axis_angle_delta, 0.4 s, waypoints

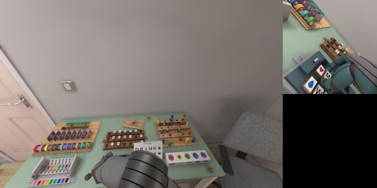R 312 323 42, 0 0 -100, 100 3 0, 17, tips 13 25 104, 18 54 105, 3 54 105. Base. Camera 28 152 723, 84 -8 -53, -9 -100 0

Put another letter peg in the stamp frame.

position: 0.0 0.0 -0.1; rotation: -0.01 -0.08 -1.00 0.2; gripper: 1.5; thumb: 0.1 -0.1 0.0
base: 0.0 0.0 0.0
